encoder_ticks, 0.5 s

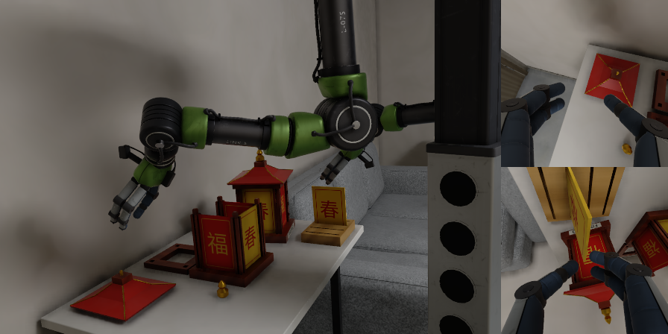R joints -12 -29 113 -34 -45 -73, 414 -152 986, 52 40 -75, -48 87 13, 14, tips 0 -16 146, 12 15 147, -12 15 147. L joints 60 -10 111 45 -90 54, 371 523 1048, 43 39 -82, 56 -82 -10, 51, tips 0 35 146, 12 -34 146, -12 -34 147. Torso joints 841. Base. Camera -460 856 1299, 77 -61 -19, -64 -77 -8
1907,1718,3333,1664,1533,1213,14,0,-16,146,12,15,147,-12,15,147,2734,1932,3316,2565,1026,2666,51,0,35,146,12,-34,146,-12,-34,147,841,0,0,2048

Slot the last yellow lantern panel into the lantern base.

1848,1734,3244,1534,1553,1359,14,0,-16,146,12,15,147,-12,15,147,2735,1932,3316,2565,1026,2666,52,0,35,146,12,-34,147,-12,-34,147,841,0,0,2048
